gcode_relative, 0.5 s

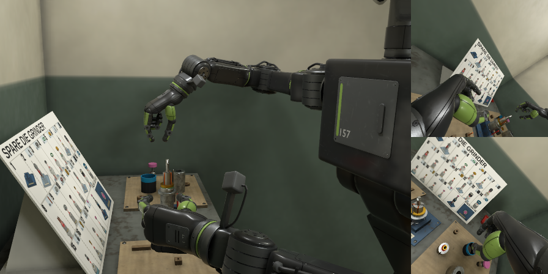R 418 -437 187, 3 -3 -100, 100 -3 3, 11, tips 15 29 124, 15 65 125, 7 43 74, -10 40 66, -21 39 59. L 498 -26 163, -18 -98 0, -98 18 0, 25, tips 15 -19 124, 15 -74 125, 7 -43 74, -10 -40 66, -21 -39 59. Base. Camera 651 616 415, -33 -92 -20, -94 33 2

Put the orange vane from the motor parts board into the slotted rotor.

T1 G91 G1 X-18.5 Y131.7 Z19.5 A0.9 B1.3 C-5.8 S10.6
T2 G91 G1 X0.4 Y0.2 Z-0.2 A0.0 B0.0 C0.0 S24.4
